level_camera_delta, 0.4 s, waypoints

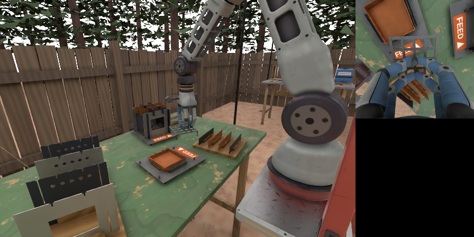R 34 279 741, 0 100 1, -35 0 94, 9, tips 18 -12 146, 18 13 146, -18 6 144, -18 -6 143. Camera 414, -1 32 95, 100 2 0

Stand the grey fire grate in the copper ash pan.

R442525425500466500491t500510496i500485494m500493497r500507497
